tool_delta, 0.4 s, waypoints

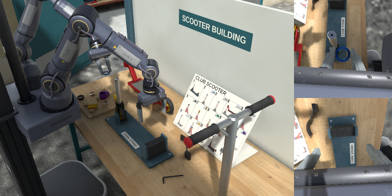R -14 760 1044, 0 100 0, -84 0 -55, 110. L -248 689 1345, 29 81 -51, -86 -1 -50, 35. Base. Camera 1723, -3 54 84, 100 5 0

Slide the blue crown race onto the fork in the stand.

R501500501500500500500 L541467532505500495496 B500500500
